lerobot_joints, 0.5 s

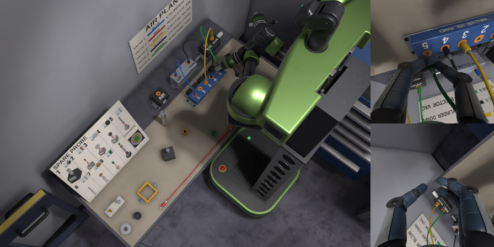R joints -4 -27 135 126 62 47, 395 -337 258, 29 -41 -86, -69 53 -49, 20, tips 0 -19 145, 12 18 147, -12 18 147. L joints -61 22 56 126 108 141, 437 -117 83, 45 17 -88, 20 94 29, 0, tips 0 10 145, 12 3 142, -12 -13 146. Torso joints 737. Base. Camera -107 697 1862, 25 -25 -94, -75 -66 -2
{"right_j1.pos": -4.4, "right_j2.pos": -27.1, "right_j3.pos": 134.9, "right_j4.pos": 126.1, "right_j5.pos": 61.5, "right_j6.pos": 47.0, "right_grip.pos": 16, "right_thumb_x.pos": 0.0, "right_thumb_y.pos": -18.7, "right_thumb_z.pos": 145.2, "right_index_x.pos": 11.5, "right_index_y.pos": 18.0, "right_index_z.pos": 146.5, "right_middle_x.pos": -11.5, "right_middle_y.pos": 18.4, "right_middle_z.pos": 146.9, "left_j1.pos": -61.4, "left_j2.pos": 21.9, "left_j3.pos": 56.5, "left_j4.pos": 126.2, "left_j5.pos": 107.8, "left_j6.pos": 141.4, "left_grip.pos": 0, "left_thumb_x.pos": 0.0, "left_thumb_y.pos": 9.9, "left_thumb_z.pos": 145.4, "left_index_x.pos": 11.5, "left_index_y.pos": 2.5, "left_index_z.pos": 142.4, "left_middle_x.pos": -11.5, "left_middle_y.pos": -13.2, "left_middle_z.pos": 146.4, "t1.pos": 736.8, "forward.pos": 0.0, "left.pos": 0.0, "turn_left.pos": 0.0}

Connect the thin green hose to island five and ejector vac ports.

{"right_j1.pos": -4.4, "right_j2.pos": -27.1, "right_j3.pos": 134.9, "right_j4.pos": 126.1, "right_j5.pos": 61.5, "right_j6.pos": 47.0, "right_grip.pos": 16, "right_thumb_x.pos": 0.0, "right_thumb_y.pos": -18.1, "right_thumb_z.pos": 144.6, "right_index_x.pos": 11.5, "right_index_y.pos": 18.0, "right_index_z.pos": 146.4, "right_middle_x.pos": -11.5, "right_middle_y.pos": 18.7, "right_middle_z.pos": 146.4, "left_j1.pos": -61.4, "left_j2.pos": 23.2, "left_j3.pos": 52.6, "left_j4.pos": 126.5, "left_j5.pos": 106.7, "left_j6.pos": 143.2, "left_grip.pos": 0, "left_thumb_x.pos": 0.0, "left_thumb_y.pos": -1.8, "left_thumb_z.pos": 140.1, "left_index_x.pos": 11.5, "left_index_y.pos": 5.5, "left_index_z.pos": 141.1, "left_middle_x.pos": -11.5, "left_middle_y.pos": 7.7, "left_middle_z.pos": 136.4, "t1.pos": 736.9, "forward.pos": 0.1, "left.pos": 0.0, "turn_left.pos": 0.0}
